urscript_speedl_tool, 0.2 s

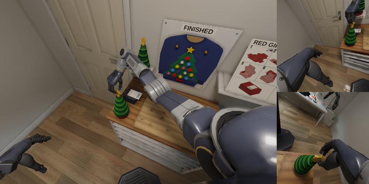R -138 555 481, 0 100 -1, -74 0 -67, 21, tips 15 29 125, 24 65 125, 6 65 125, -10 40 66, -22 39 60. L -363 489 98, 24 97 9, 37 0 -93, 96, tips 15 12 123, 21 -106 124, 4 -106 125, -13 -107 122, -28 -104 102. Base. Head -22 50. Camera 855, 0 77 64, 100 0 0

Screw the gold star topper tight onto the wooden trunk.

speedl(in_tool([-0.002, -0.002, 0.053, 0.00, 0.00, 0.00]), a=5) # right
rq_move(222) # right
set_thumb([0.000, 0.010, 0.000]) # right
set_index([0.000, -0.005, 0.000]) # right
set_middle([0.000, -0.013, 0.000]) # right
set_ring([0.000, 0.000, 0.000]) # right
set_little([0.000, 0.000, 0.000]) # right
speedl(in_tool([0.000, 0.000, 0.000, 0.00, 0.00, 0.00]), a=5) # left
rq_move(0) # left
set_thumb([0.000, 0.000, 0.000]) # left
set_index([0.000, 0.000, 0.000]) # left
set_middle([0.000, 0.000, 0.000]) # left
set_ring([0.000, 0.000, 0.000]) # left
set_little([0.000, 0.000, 0.000]) # left
set_base([0.000, 0.000, 0.00])
set_head([0.00, 0.00])
